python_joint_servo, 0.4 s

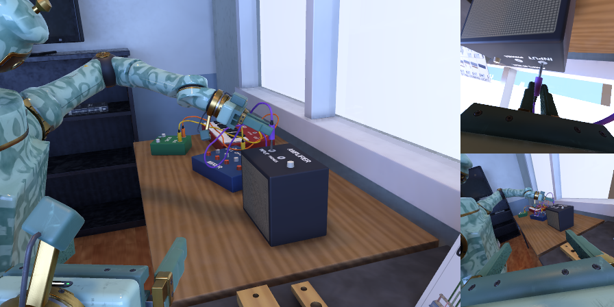R joints 14 31 58 136 -90 119 -64, 323 -298 262, 37 92 -14, 93 -37 0, 110. L joints -47 126 61 110 -137 32 -128, 672 195 226, 80 -39 -46, 44 90 0, 13. Torso joints 193. Base. Camera 350 -649 471, 24 92 -32, 96 -27 -5
right.servo_j([0.252, 0.543, 1.020, 2.373, -1.576, 2.072, -1.119])
right.gripper.move(0.110)
left.servo_j([-0.821, 2.207, 1.057, 1.914, -2.390, 0.563, -2.236])
left.gripper.move(0.013)
torso.move(0.193)
base.move(0.000, 0.000, 0.000)

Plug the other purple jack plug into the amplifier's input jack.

left.servo_j([-0.843, 2.204, 1.062, 1.920, -2.431, 0.565, -2.209])
left.gripper.move(0.000)
